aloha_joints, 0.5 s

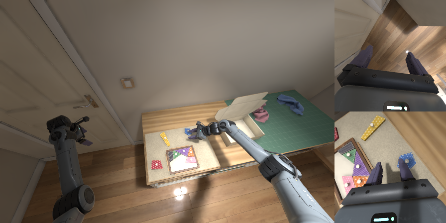R joints 38 41 -50 59 -53 8 -159, 566 -267 89, 28 60 -75, 91 -42 0, 46. L joints 38 10 18 64 1 -99 96, 622 441 220, 9 -3 -100, -88 -47 -7, 94. Torso joints 634. Camera 232 -14 899, 59 -11 -80, -19 -98 0
[0.667, 0.181, 0.314, 1.119, 0.024, -1.726, 1.679, 1.00, 0.657, 0.716, -0.878, 1.036, -0.927, 0.146, -2.781, 0.49, 0.634]

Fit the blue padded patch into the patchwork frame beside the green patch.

[0.667, 0.181, 0.315, 1.117, 0.024, -1.725, 1.679, 1.00, 0.782, 0.687, -0.997, 0.813, -0.892, 0.274, -2.783, 0.49, 0.634]
